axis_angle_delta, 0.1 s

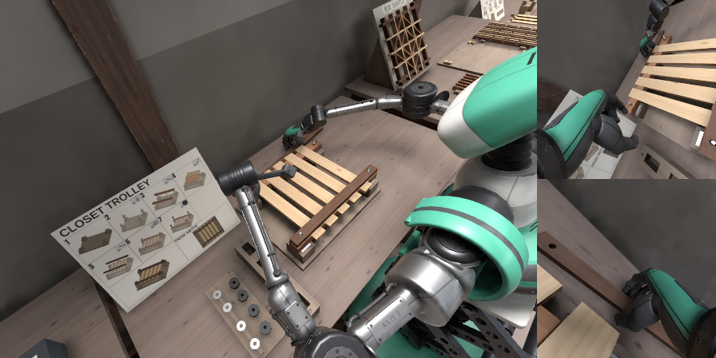R 720 -35 16, 0 0 -100, 99 17 0, 44, tips 15 18 125, 21 76 126, 4 77 125, -13 76 122, -27 78 109. L 507 347 217, 0 0 -100, -82 57 -1, 30, tips 15 -16 124, 15 -78 125, 6 -44 74, -10 -40 66, -21 -39 60. Base. Camera 127 580 758, 54 -41 -73, -69 -72 -10

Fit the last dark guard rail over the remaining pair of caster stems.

right position: 0.0 0.0 0.0; gripper: 4.3; thumb: 0.0 0.2 0.0; index: 0.0 -0.2 0.0; middle: 0.0 -0.1 0.0; ring: 0.0 -0.1 0.0; little: 0.0 -0.1 0.0
left position: 0.0 0.0 0.0; gripper: 3.0; thumb: 0.0 0.0 0.0; index: 0.0 0.0 0.0; middle: 0.0 0.0 0.0; ring: 0.0 0.0 0.0; little: 0.0 0.0 0.0
base: 0.0 0.0 0.0
